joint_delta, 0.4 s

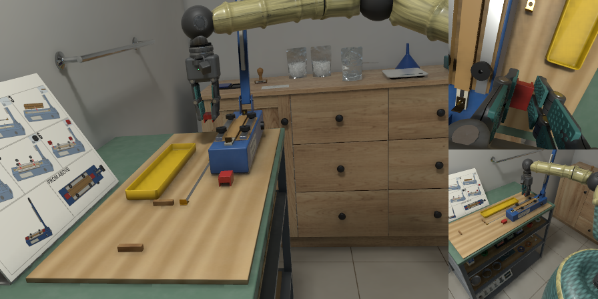R joints 115 32 65 73 114 87 -69, 903 -220 104, -1 0 -100, 97 25 -1, 25. Torso joints 423. Base. Camera 331 888 353, 42 -87 -28, -91 -41 -10

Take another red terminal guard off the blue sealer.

R470508489522481457511491 B500500500
